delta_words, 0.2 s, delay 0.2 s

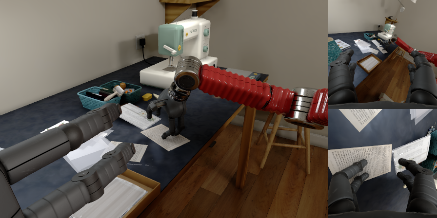R -8 442 822, -32 87 38, -55 -50 67, 70, tips 18 -42 146, 18 45 147, -18 45 147, -18 -43 146. L -111 141 206, 7 21 98, 95 -30 0, 126, tips 18 74 147, 18 -74 147, -18 -74 147, -18 74 147. Camera 1226, 0 42 91, 100 0 0

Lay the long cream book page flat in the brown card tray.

R right 14 down 2 near 18 ccw 8 open 6t500495500i500500500m500500500r500496500 L left 1 away 1
